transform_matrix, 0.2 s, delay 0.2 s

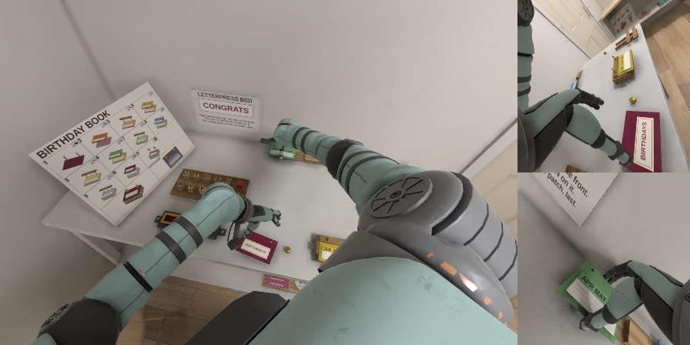R 520 -576 831, 0 0 -100, 62 -79 0, 72, tips 12 -3 104, 18 81 105, 3 81 105. L 280 -257 904, 0 0 -100, 27 96 0, 81, tips 13 10 103, 18 -89 104, 3 -90 105. Base. Head -40 49. Camera 65 -54 1500, 49 -42 -76, -64 -77 1
right matrix: 0.787 0.616 0.001 0.520 0.616 -0.787 -0.002 -0.576 -0.001 0.002 -1.000 0.831; gripper: 0.072; thumb: 0.012 -0.003 0.104; index: 0.018 0.081 0.105; middle: 0.003 0.081 0.105
left matrix: -0.963 0.270 -0.003 0.280 0.270 0.963 0.004 -0.257 0.004 0.003 -1.000 0.904; gripper: 0.081; thumb: 0.013 0.010 0.103; index: 0.018 -0.089 0.104; middle: 0.003 -0.090 0.105
base: 0.000 0.000 0.000
head: -0.698 0.850

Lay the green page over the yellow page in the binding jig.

right matrix: 0.787 0.616 0.001 0.520 0.616 -0.787 -0.001 -0.577 0.001 0.001 -1.000 0.858; gripper: 0.057; thumb: 0.012 0.003 0.105; index: 0.018 0.078 0.105; middle: 0.003 0.078 0.105
left matrix: -0.963 0.270 -0.002 0.280 0.270 0.963 0.004 -0.257 0.003 0.003 -1.000 0.904
head: -0.697 0.851
